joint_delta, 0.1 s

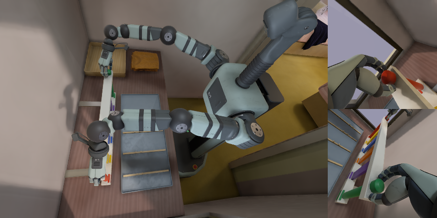R joints 107 22 19 33 -30 -66 -55, 661 -246 1055, 0 0 -100, 40 92 0, 41, tips 12 13 105, 20 66 105, 5 66 106, -8 34 55. L joints 102 -12 -24 27 42 -73 50, 665 283 1057, 0 0 -100, -9 -100 0, 41, tips 12 -12 104, 20 -66 106, 5 -66 105, -8 -34 55. Torso joints 777. Base. Camera 546 391 1727, -22 -49 -84, -98 11 19

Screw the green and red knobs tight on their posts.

R498500501499501500499490t500505500i500495500m500494500r500500500 L508498503516484507516490t500495500i500506500m500505500r500500499 B500500500
